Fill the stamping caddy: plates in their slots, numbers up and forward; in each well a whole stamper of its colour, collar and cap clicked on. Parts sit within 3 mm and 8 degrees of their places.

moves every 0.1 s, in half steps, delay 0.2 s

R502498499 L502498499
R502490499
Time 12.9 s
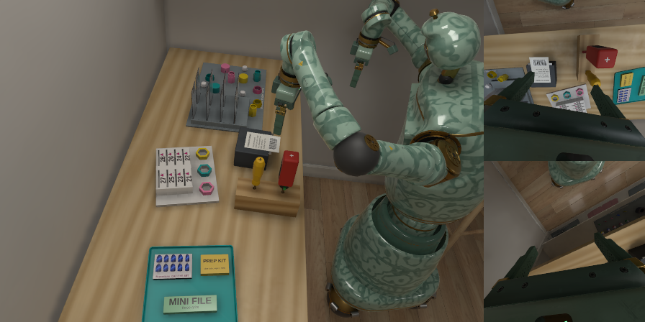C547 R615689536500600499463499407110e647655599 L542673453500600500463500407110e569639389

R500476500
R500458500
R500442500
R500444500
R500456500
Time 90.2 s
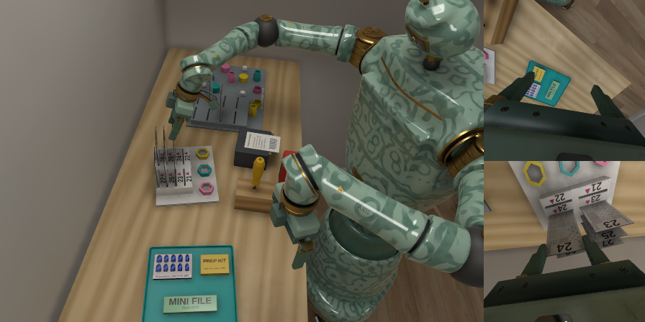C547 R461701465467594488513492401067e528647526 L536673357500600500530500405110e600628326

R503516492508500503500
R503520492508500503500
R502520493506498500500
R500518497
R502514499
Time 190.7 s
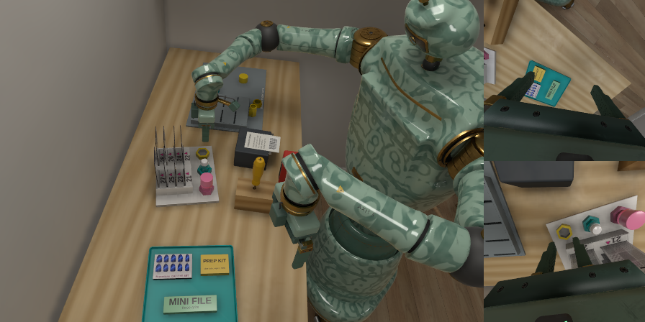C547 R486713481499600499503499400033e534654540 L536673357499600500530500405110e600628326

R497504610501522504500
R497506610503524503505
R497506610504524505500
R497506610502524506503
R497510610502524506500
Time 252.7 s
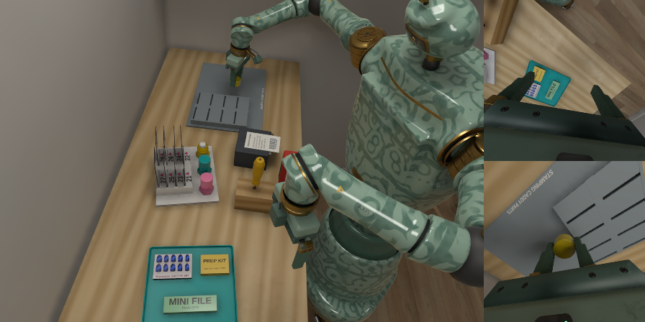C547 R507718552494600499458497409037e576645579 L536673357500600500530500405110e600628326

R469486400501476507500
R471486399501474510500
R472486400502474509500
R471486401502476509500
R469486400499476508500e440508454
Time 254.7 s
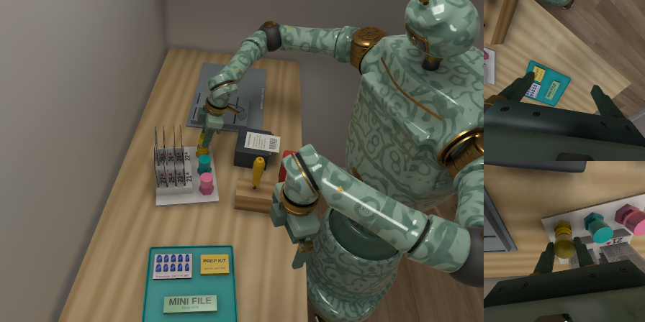C547 R485719475477597495514498401037e535659540 L536673357500600500530500405110e600628326

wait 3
R501506502501500502500
R500512500
R502510499
R502506499
R501504502
R500504500
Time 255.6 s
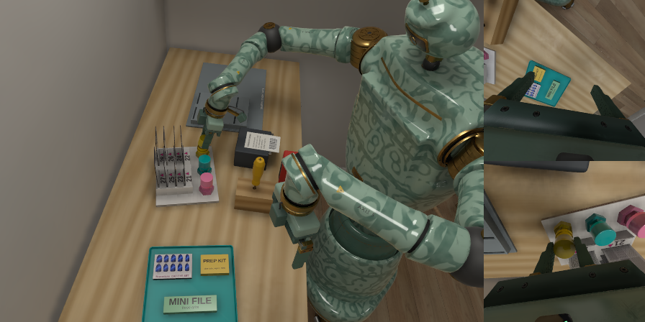C547 R485722475477597495514498401037e535660540 L536673357500600500530500405110e600628326

R497502500
R497502500
R496502498
R496502498502500499500
R497502500502500493500
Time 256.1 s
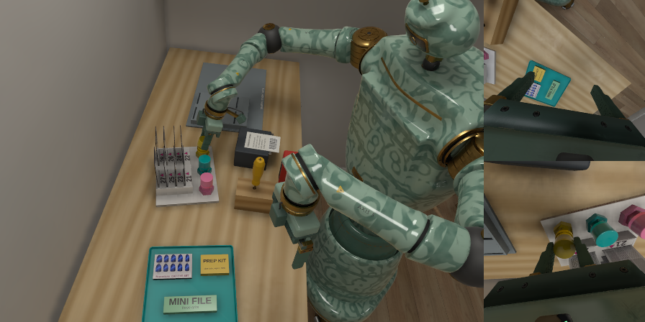C547 R484723475477597495514498401037e535660539 L536673357499600500530500405110e600628326

R498502501503500485500
R498502501503500482500
R500504500503500479500
R501504502503500482500
R500504500503500485500
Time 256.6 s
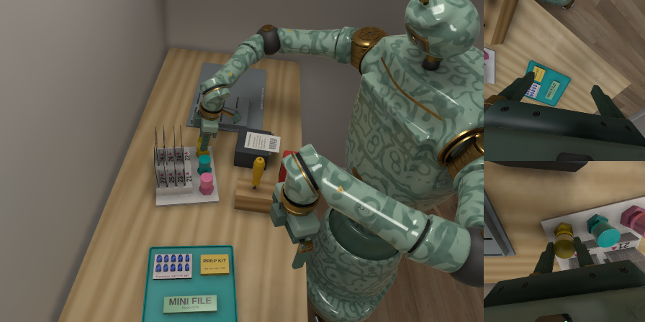C547 R484724475489599497514499401037e532659534 L536673357499600500530500405110e600628326

R501502502504500489500
R501500502502500493500
R501500502
hold
hold
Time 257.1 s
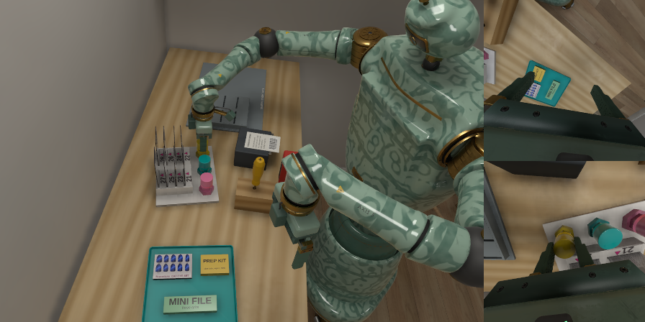C547 R484725475501600499514499401037e531659530 L536673357499600500530500405110e600628326

hold
R502508499
R503516500
R500518503
R498522501
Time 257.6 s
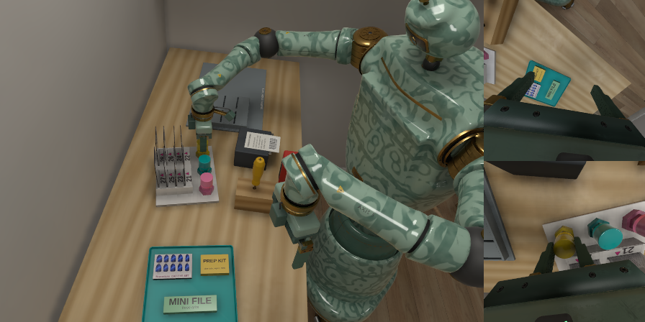C547 R484725475500600499514499401037e531659530 L536673357499600500530500405110e600628326

R498522501
hold
R500514503
R500504503
R500496503
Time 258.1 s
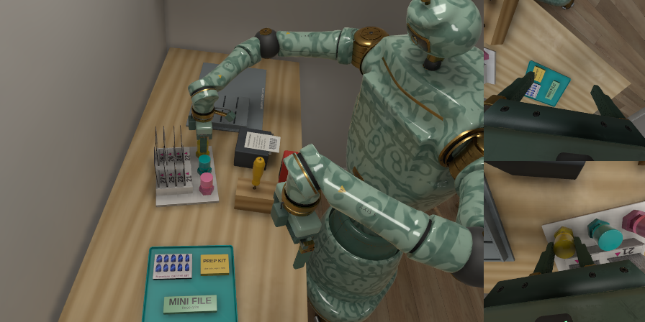C547 R484725475500600499514499401037e531659530 L536673357499600500530500405110e600628326

R500488503
R500488500
hold
hold
hold
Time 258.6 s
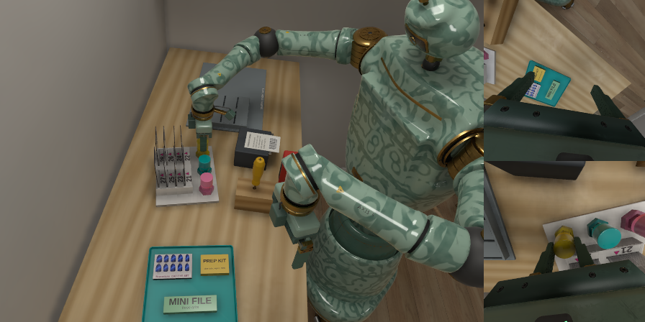C547 R484724475501600499514499401037e531658530 L536673357499600500530500405110e600628326

hold
R501502502
R501506502500500500512
R500506500
hold
hold
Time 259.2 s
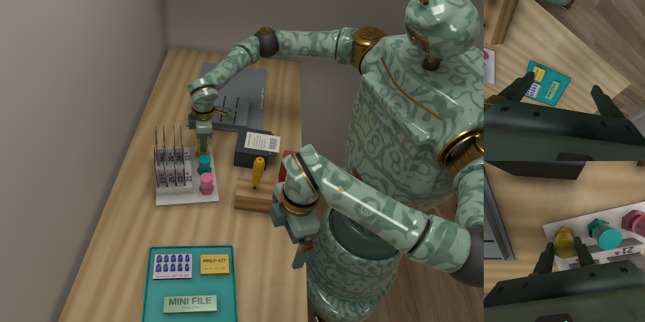C547 R484725475501600499514499401049e531659530 L536673357499600500530500405110e600628326

hold
hold
R501476502
R503450500
R513432502
R525424505500500500540
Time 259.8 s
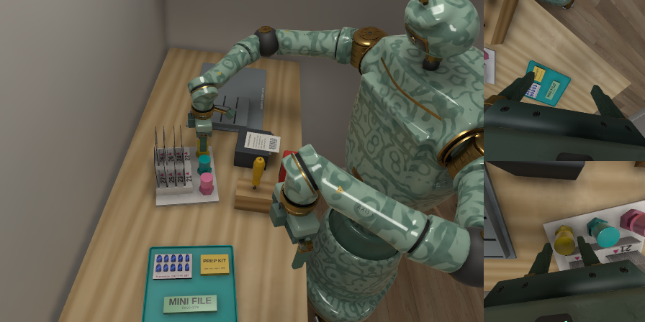C547 R484718475501600499514499401049e531656531 L536673357500600500530500405110e600628326

R538426507500500500540
R543432508500500497540e510474531
R538446507500500497528
R528462505
R521476503
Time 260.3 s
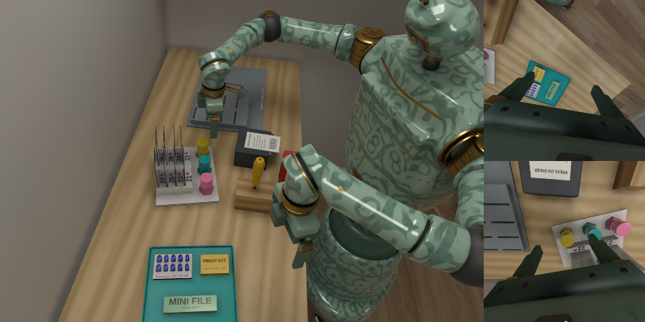C547 R494700477500600499514499401089e533648538 L536673357500600500530500405110e600628326

R515484503
R507492502
hold
hold
hold
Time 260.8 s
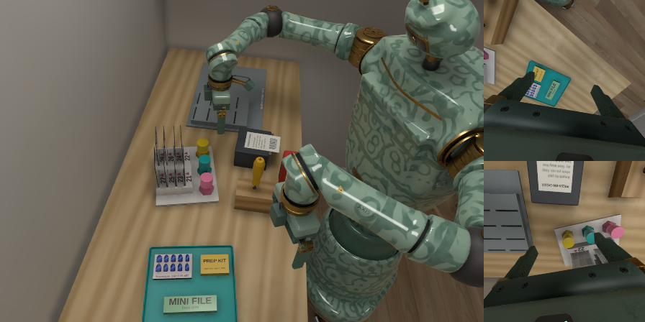C547 R496697477501600499514499401110e533646540 L536673357500600500530500405110e600628326

hold
hold
hold
hold
hold
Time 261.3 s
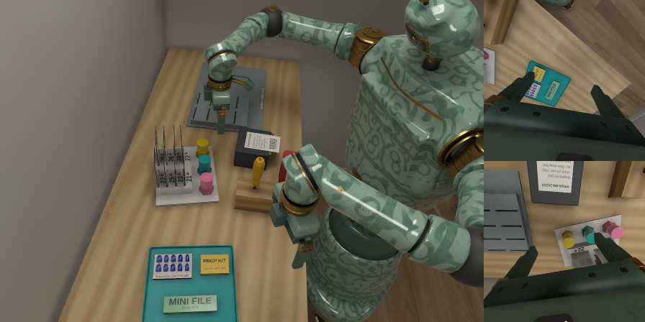C547 R496697477501600499514499401110e533646540 L536673357499600500530500405110e600628326

hold
hold
hold
hold
hold
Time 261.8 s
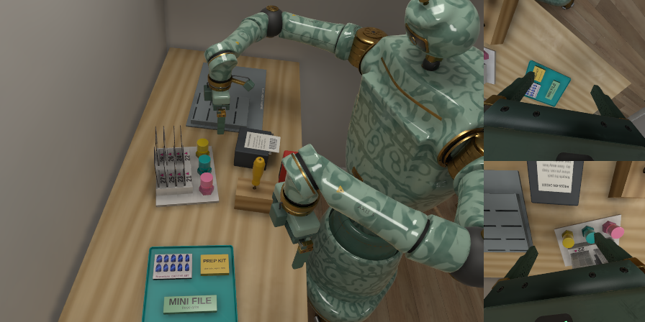C547 R496697477501600499514499401110e533646540 L536673357499600500530500405110e600628326

done
